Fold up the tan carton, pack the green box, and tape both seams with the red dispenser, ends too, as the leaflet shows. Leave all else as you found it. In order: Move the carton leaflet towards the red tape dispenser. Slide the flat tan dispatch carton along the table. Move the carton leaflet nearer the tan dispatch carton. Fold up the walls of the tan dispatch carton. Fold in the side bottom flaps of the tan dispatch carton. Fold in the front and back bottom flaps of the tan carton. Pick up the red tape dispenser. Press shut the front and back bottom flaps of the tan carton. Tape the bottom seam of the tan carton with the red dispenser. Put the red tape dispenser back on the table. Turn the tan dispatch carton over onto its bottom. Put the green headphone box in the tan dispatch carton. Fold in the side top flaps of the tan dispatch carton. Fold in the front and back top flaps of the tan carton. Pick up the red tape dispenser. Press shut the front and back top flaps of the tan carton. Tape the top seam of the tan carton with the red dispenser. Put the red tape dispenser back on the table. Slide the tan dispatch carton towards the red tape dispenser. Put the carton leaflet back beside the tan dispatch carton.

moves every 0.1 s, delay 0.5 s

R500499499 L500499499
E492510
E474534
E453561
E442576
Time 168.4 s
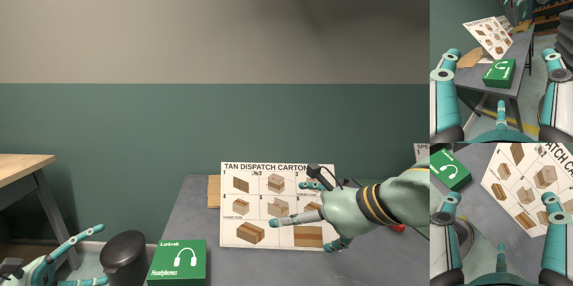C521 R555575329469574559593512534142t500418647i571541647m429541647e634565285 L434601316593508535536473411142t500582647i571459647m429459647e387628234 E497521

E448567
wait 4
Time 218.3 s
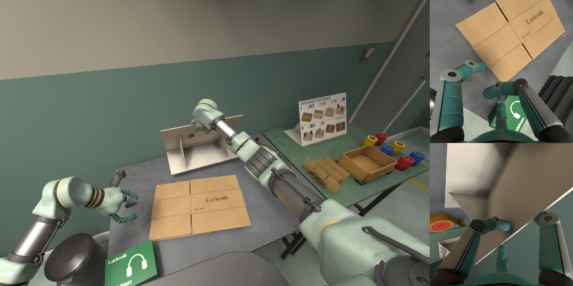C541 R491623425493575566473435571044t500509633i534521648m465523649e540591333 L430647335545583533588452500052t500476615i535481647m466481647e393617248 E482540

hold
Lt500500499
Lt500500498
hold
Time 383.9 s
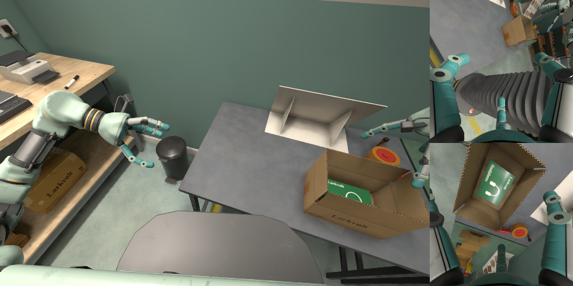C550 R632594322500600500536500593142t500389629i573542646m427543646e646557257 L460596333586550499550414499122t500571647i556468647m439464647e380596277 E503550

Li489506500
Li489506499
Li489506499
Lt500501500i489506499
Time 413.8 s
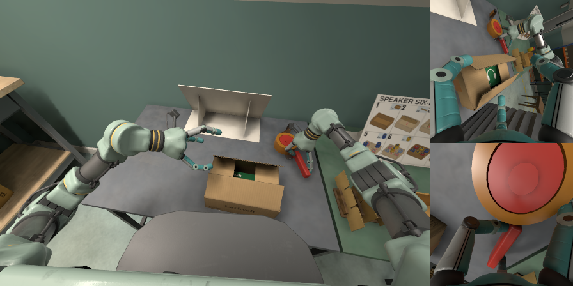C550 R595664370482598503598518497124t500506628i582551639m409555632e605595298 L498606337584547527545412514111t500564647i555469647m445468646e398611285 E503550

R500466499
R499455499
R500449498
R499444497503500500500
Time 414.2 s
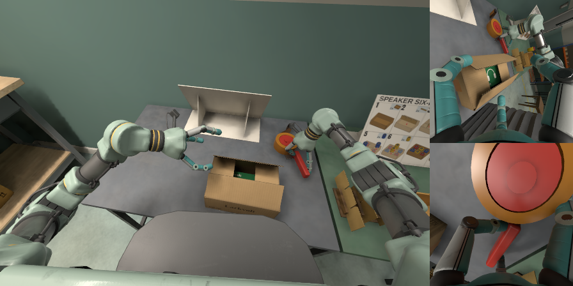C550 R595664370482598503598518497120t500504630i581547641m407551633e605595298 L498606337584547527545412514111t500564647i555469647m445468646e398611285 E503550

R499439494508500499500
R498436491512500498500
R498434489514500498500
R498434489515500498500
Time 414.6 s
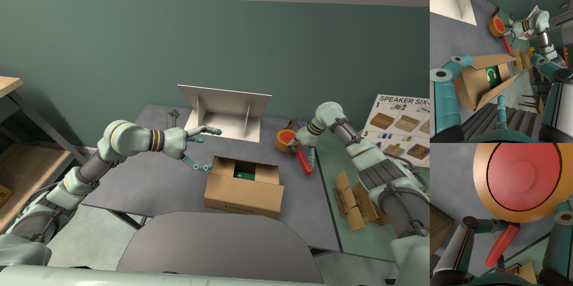C550 R595655369483598502598517497119t500504631i581546641m407550633e608591297 L498606337584547527545412514111t500564647i555469647m445468646e398610284 E503550

R498433489515500498500e522481485
R497433489515500498500e519480487
R498434489514499498500
R498434489515500498500
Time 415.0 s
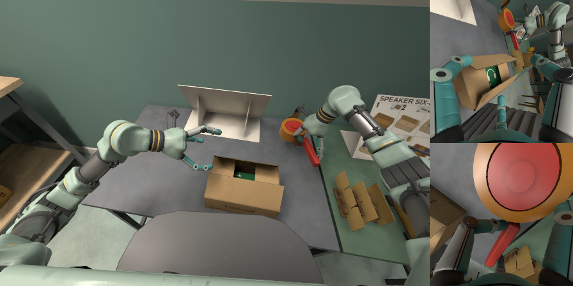C550 R595636368484598509599516498119t500504631i581546641m407550633e617585294 L498606337584547527545412514111t500564647i555469647m445468646e398611284 E503550

R498434489515500498500
R498445490512500498500
R498466493
R498486496503500500500
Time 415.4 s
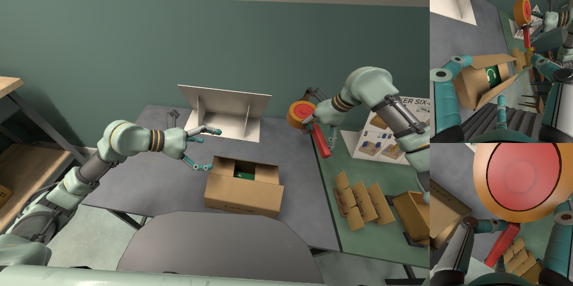C550 R594613366487596526599513500119t500504631i581546641m407550633e626578287 L498606337584547527545412514111t500564647i555469647m445468646e397611285 E503550

hold
hold
hold
B499502498
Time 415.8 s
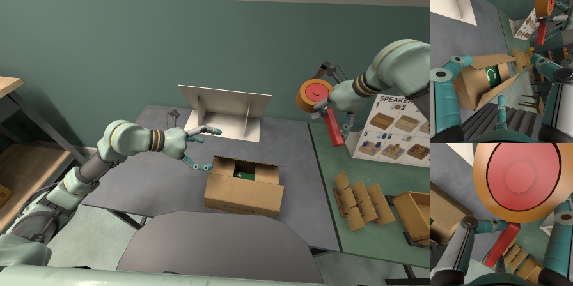C550 R594592363489590542599511502119t500504631i581546641m407550633e632568283 L498606337584547527545412514111t500564647i555469647m445468646e397611285 E503550

B495509489
B489518477
B484529464
B480538453
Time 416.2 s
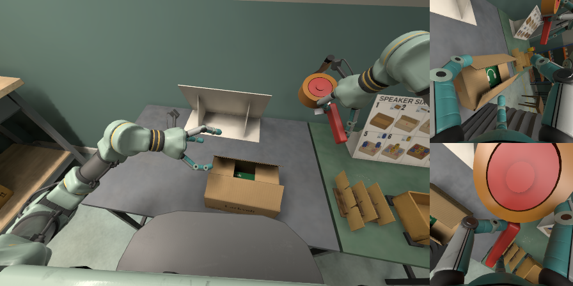C550 R593589362490590543599511502119t500504631i581546641m407550633e633567283 L498606337584547527545412514111t500564647i555469647m445468646e398611285 E503550

R496494497502500500500 B476547442
R497496499 B472553434
L499499500 B470559428
B469562423
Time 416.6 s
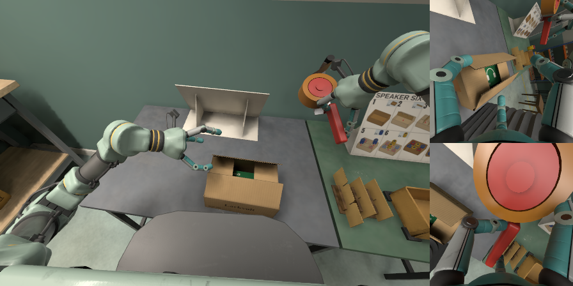C551 R593590362489590543599511502119t500504631i581546641m407550633e631567282 L497606336584547526545412514111t500564647i555469647m445468646e396610283 E503550

B468564421
B468563421
B469562424
B471558428
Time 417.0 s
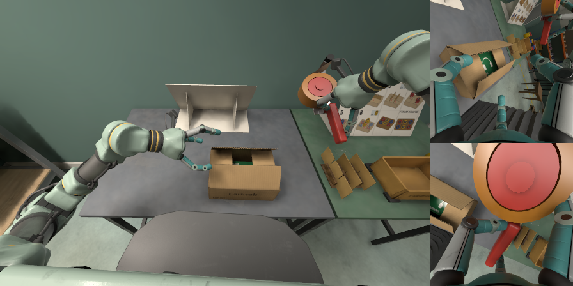C550 R593589362489589544599511503119t500504631i581546641m407550633e632567283 L497606337584547527545412514111t500564647i555469647m445468646e396610284 E503550

B473553435
B476545444
B480537454
B485527465
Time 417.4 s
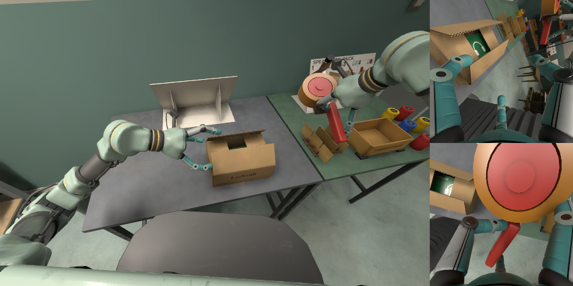C550 R593589363489589544599511503119t500504631i581546641m407550633e632567283 L497606337584547527545412514111t500564647i555469647m445468646e397611285 E503550

B490518477
hold
hold
hold
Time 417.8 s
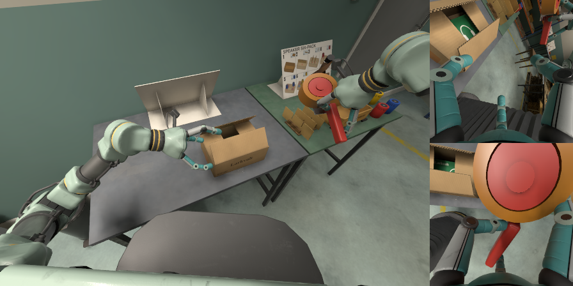C550 R594588363489589544599511503119t500504631i581546641m407550633e633568284 L498606338584547527545412514111t500564647i555469647m445468646e399611286 E503550

hold
hold
hold
hold
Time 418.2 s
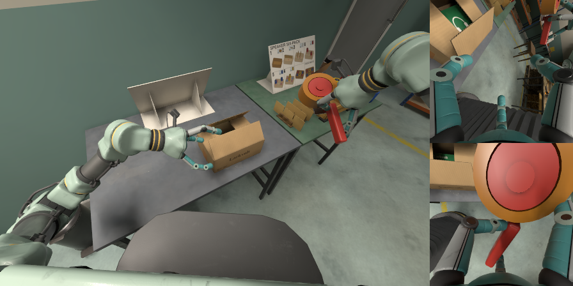C550 R594588363489589544599511502119t500504631i581546641m407550633e634568284 L498606338584547527545412514111t500564647i555469647m445468646e399611286 E503550

hold
hold
hold
hold
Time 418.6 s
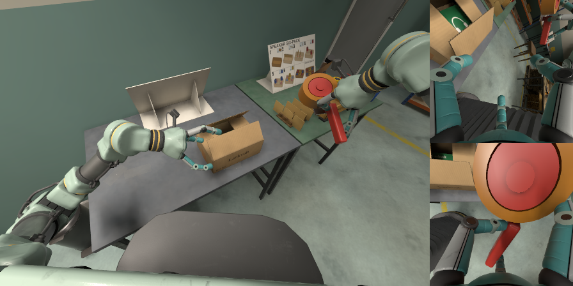C550 R593589362489589544599511502119t500504631i581546641m407550633e632567282 L498606337584547527545412514111t500564647i555469647m445468646e397610284 E503550

hold
R497477506504493490500 L500494504
R495458514508485480500 L501490510500499500500
R492443521510479472500 L502487515500498500500
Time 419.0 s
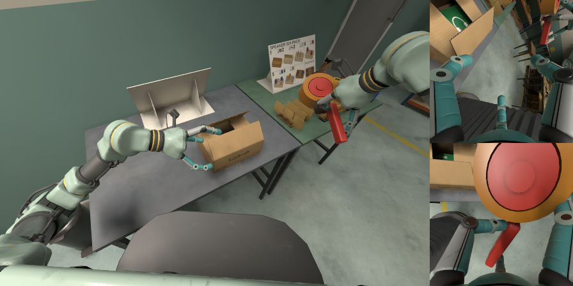C550 R594589362489589544599511502119t500504631i581546641m407550633e633567283 L498606337584547527545412514111t500564647i555469647m445468646e398610285 E503550

R492445523511478469500 L501487517
R493449522511478469500e476483530 L501487516500498500500
R494453521511479470500 L502486516
R494457521511479470500 L503485515500498500500
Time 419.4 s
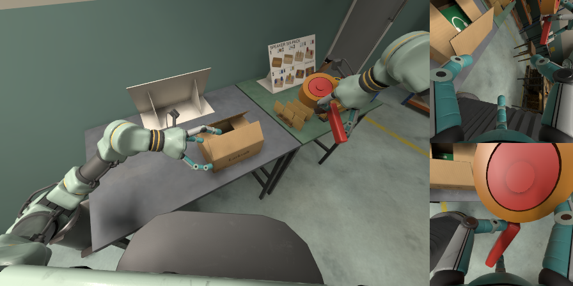C550 R594588363490589544600509504119t500504631i581546641m407550633e632567283 L498605337584547527545412514111t500564647i555469647m445468646e397610285 E503550

R494462521511479470500 L503486515500498500500
R494466521511478470500 L503486515
R494470521511478470500 L503486516500498500500
R494475521511478470500 L502486516501498500500
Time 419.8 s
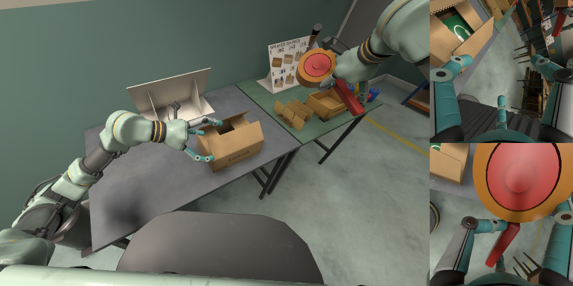C550 R592570371508584554592473529119t500504631i581546641m407550633e626558294 L499602343584547528545412515111t500564647i555469647m445468646e400608290 E503550

R495479521511478470500 L502486516501498500500
R495483521511478470500 L502486515500498500500
R496487521511478471500 L503485515500498500500
R496491521511478471500 L503486515500498500500
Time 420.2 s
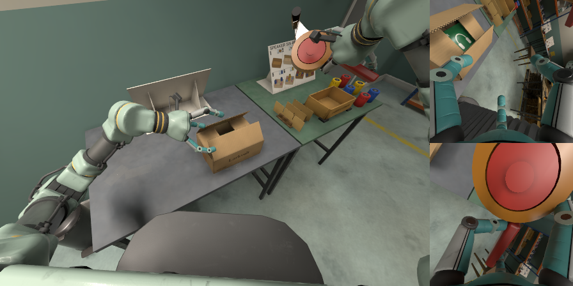C550 R591557380520571567566439544119t500504631i581545641m407550633e619557300 L500598349583547530544412516111t500564647i555469647m445468646e402606295 E503550

R497495521510478470500 L503486516
R497499521511478470500 L503486516500498499500
R497503522511478470500 L503486515
R497507522511478470500 L502486515500498500500
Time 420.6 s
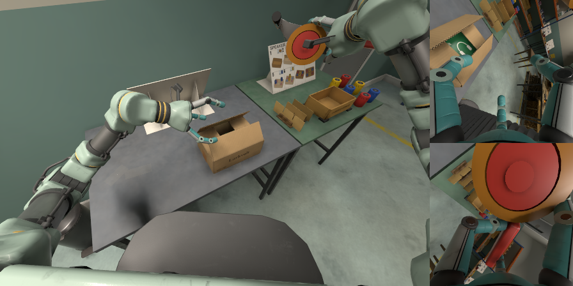C550 R589550388523554581526416548118t500503631i581545641m407550633e616561303 L501593355582547532544412517111t500564647i555469647m445468646e405602299 E503550

R497511522510478470500 L502486515501498500500e511493514
R497515522510478470500 L502486516501498500500
R497519522510478471500 L503487515500498500500
R497523522510477471500 L502485516500498500500
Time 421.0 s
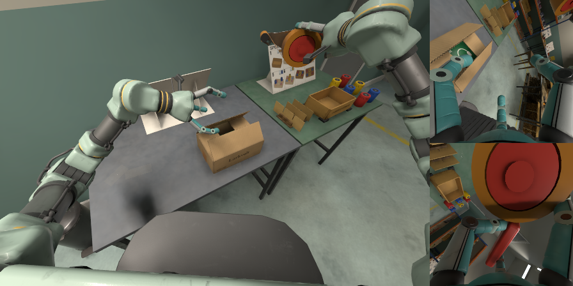C550 R588548397516536592482410539118t500503631i581545641m407550633e618565300 L502589361582547533544412518111t500564647i555469647m445468646e408599304 E503550

R497526522510477471500 L502485515500498500500
R497530521510478472500 L502486515500498500500
R497530520510480474500 L502487513500498500500
R499522515507486481500 L501491510
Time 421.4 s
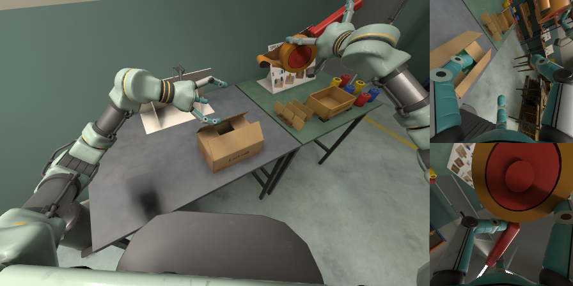C550 R586550405502521598443420518118t500503631i581545641m407550634e622567295 L503584367581547535543412518111t500564647i555469647m445468646e411596308 E503550

R500510507504492489500
L499497500
hold
hold
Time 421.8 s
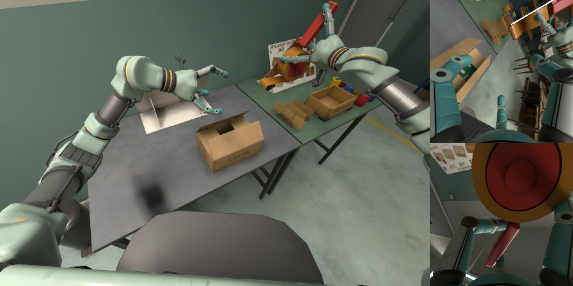C550 R584560414481513597417445491118t500503631i581545641m408550634e624567293 L504579373580547537543412520111t500564647i555469647m445468646e413591312 E503550

hold
hold
R497498499499500501500
R497498498
